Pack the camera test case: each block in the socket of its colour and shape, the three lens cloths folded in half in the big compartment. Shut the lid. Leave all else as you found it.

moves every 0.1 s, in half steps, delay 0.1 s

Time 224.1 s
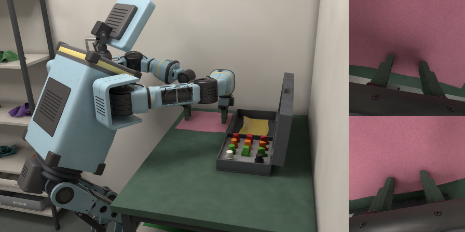C522 R554677668500600500526500596046e527612595 L508678679500600499474499404045e440607713

R500506500 L500506500
R500506500 L500506500
R501506498 L500506500
hold
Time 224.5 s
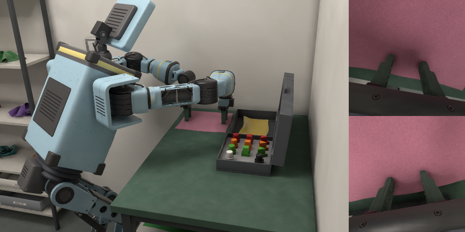C522 R554677668500600500526500596046e527613595 L508679679500600499474499404045e440608712

hold
R500506500500500500494
L500506500
hold
hold
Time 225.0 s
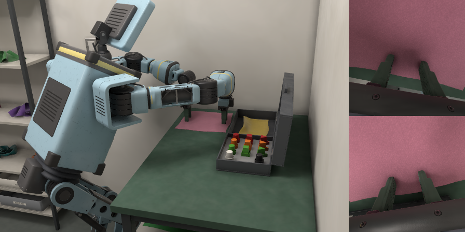C522 R553677667500600500527500596040e527613595 L508679679500600499474499404045e440608712

R500506500500500500497
R500506500500500500496
R502506501500500500497
hold
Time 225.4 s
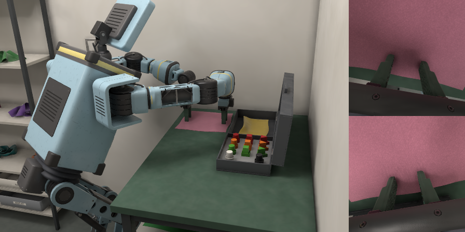C522 R553677667500600500527500596035e527613595 L508679679500600499474499404045e440608712

R500506500500500500496
hold
hold
hold
R500504500502500501497
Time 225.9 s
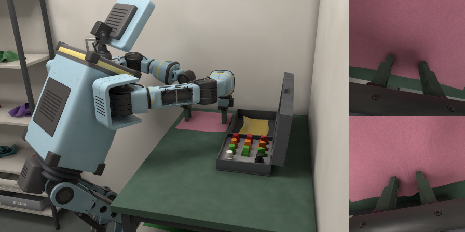C522 R553677667501600500527500596032e527613595 L508679679500600499474499404045e440608712

hold
hold
R502506501
R502506501500500500497
R502506501500500500506
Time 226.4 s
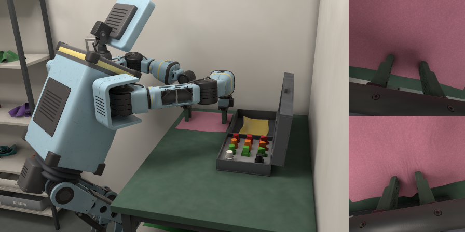C522 R553677667500600500527500596029e527613595 L508679679500600499474499404045e440608712

hold
hold
R500506500500500500505
hold
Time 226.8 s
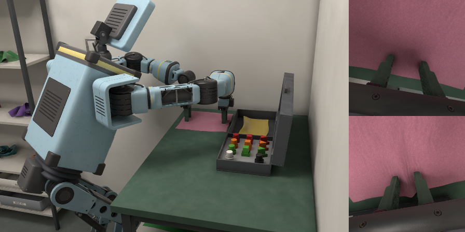C522 R553677667500600500527500596022e527613595 L508679679500600499474499404045e440608712

hold
R502506501500500500506
hold
hold
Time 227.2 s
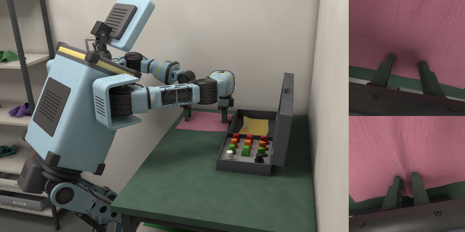C522 R553677667501600500527500596018e527613595 L508679679500600499474499404045e440608712

R501506498500500500504
hold
hold
R500506500499500502504
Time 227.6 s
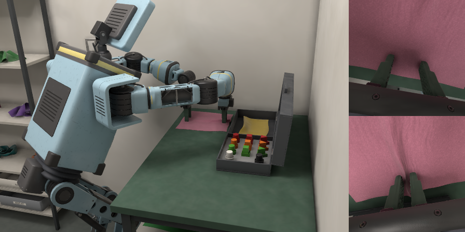C522 R553677667501600500527500596013e527613595 L508679679500600499474499404045e440608712

hold
hold
hold
R501506498500500500505
hold
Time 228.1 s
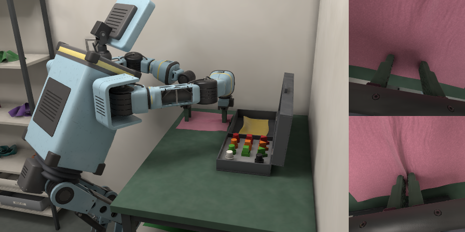C522 R553677667500600500527500596007e527613595 L508679679500600499474499404045e440608712

hold
hold
R502504501500500500490
hold
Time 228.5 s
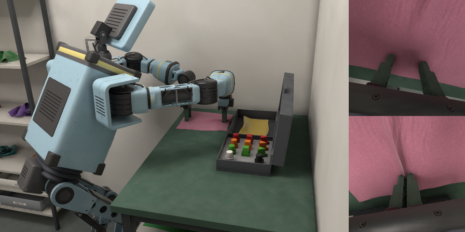C522 R553677667500600500527500596002e527613595 L508679679500600499474499404045e440608712

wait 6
R503502500
R503496500
R503492500
R500488500
R500486500
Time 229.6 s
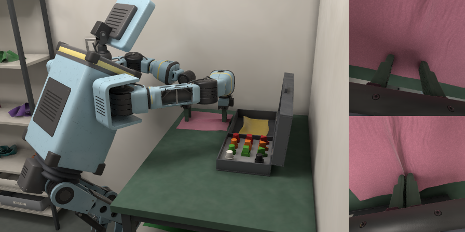C522 R553677667500600500527500596002e527613595 L508679679500600499474499404045e440608712

R502486501
R502488501
R500490500
R501492498
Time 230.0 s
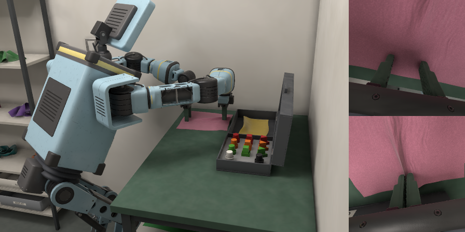C522 R553674668500600500527500596002e527611595 L508679679500600499474499404045e440608712

R503492500
hold
R502498501
hold
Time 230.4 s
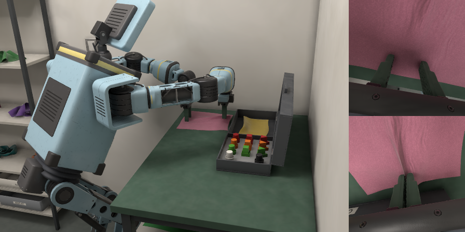C522 R553672668500600500527500596002e527611595 L508679679500600499474499404045e440608712

L500506500500500500495
hold
R501500498
hold
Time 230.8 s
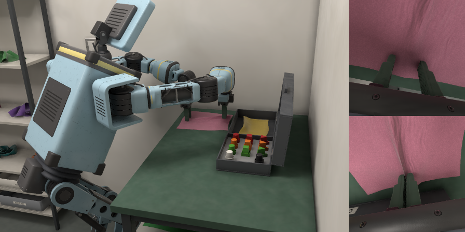C522 R553672668500600500527500596002e527611595 L508679679500600499474499404041e440608712

L500506500500500500497
hold
hold
hold
L499506502500500500496
